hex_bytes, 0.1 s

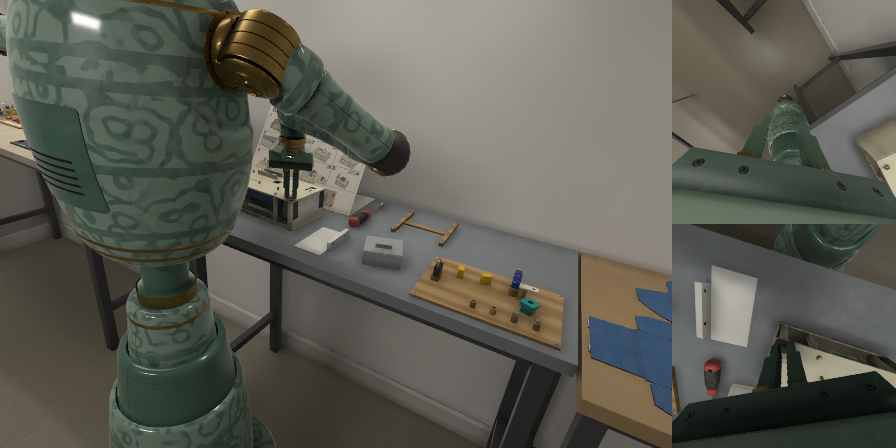R -93 367 973, 0 100 0, -100 0 4, 9. L -548 309 1149, 0 100 0, 99 0 12, 38. Base. Camera 1332, 3 42 91, 100 -7 0

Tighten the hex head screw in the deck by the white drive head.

7FB80A8028017FEAB3FFF800800800800800800A73800800800
